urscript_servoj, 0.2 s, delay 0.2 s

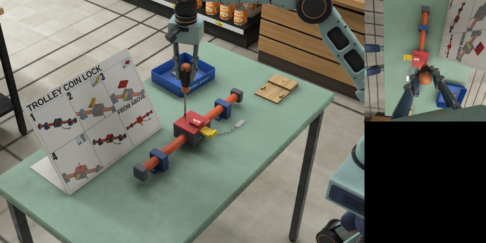R joints 3 43 34 57 -22 85 -88, 621 142 1114, 0 1 -100, 92 39 0, 31. Torso joints 373. Base. Camera -248 1197 2025, 50 -60 -63, -77 -64 -1
servoj([0.0590, 0.7522, 0.5936, 1.0001, -0.3824, 1.4858, -1.5398])
rq_move(198)
set_torso([0.373])
set_base([0.000, 0.000, 0.0000])

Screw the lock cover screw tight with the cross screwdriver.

servoj([-0.0187, 0.7371, 0.4369, 0.9933, -0.2814, 1.4658, -0.6688])
rq_move(216)
set_torso([0.375])
